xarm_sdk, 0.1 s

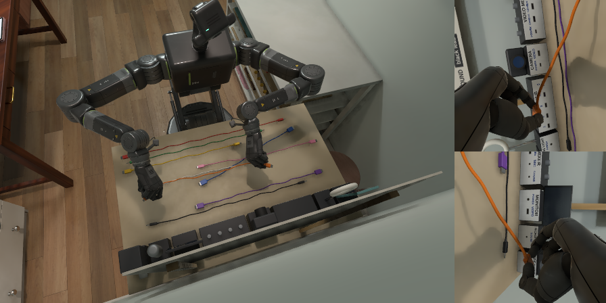R 605 -347 99, 43 -52 -74, 76 64 -1, 2, tips 18 34 107, 19 58 108, 6 45 62, -10 44 56, -22 42 51. L 601 124 111, 52 57 -63, -74 67 -1, 3, tips 18 -34 124, 16 -60 125, 6 -45 63, -10 -43 56, -22 -42 51. Base. Camera 897 -179 997, -39 18 -90, 30 95 6
right.set_servo_cartesian([604.9, -346.8, 99.5, -179.2, 42.1, 130.7])
right.set_gripper_position(20)
right.move_thumb(18.0, 34.2, 106.5)
right.move_index(19.1, 57.7, 108.3)
right.move_middle(6.3, 45.4, 62.4)
right.move_ring(-10.4, 43.5, 55.6)
right.move_little(-22.0, 42.2, 50.8)
left.set_servo_cartesian([601.1, 124.0, 110.6, -179.0, 50.7, -131.3])
left.set_gripper_position(29)
left.move_thumb(18.3, -34.1, 124.3)
left.move_index(15.5, -59.9, 125.3)
left.move_middle(6.4, -44.8, 62.8)
left.move_ring(-10.3, -43.3, 55.7)
left.move_little(-21.7, -41.9, 50.9)
base.move(0.0, 0.0, 0.0)

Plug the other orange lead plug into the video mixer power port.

right.set_servo_cartesian([618.6, -312.0, 100.8, -179.4, 41.3, 139.1])
right.set_gripper_position(0)
right.move_thumb(19.1, 41.7, 102.4)
right.move_index(20.1, 49.9, 103.4)
right.move_middle(6.3, 45.4, 62.0)
right.move_ring(-10.8, 43.9, 55.2)
right.move_little(-21.7, 42.2, 50.8)
left.set_servo_cartesian([613.5, 128.4, 106.4, -178.0, 50.5, -140.0])
left.set_gripper_position(2)
left.move_thumb(19.3, -53.1, 117.3)
left.move_index(18.5, -43.0, 119.3)
left.move_middle(6.4, -44.9, 63.7)
left.move_ring(-10.6, -42.8, 56.0)
left.move_little(-21.3, -41.9, 51.0)
base.move(-0.2, -0.1, 0.0)
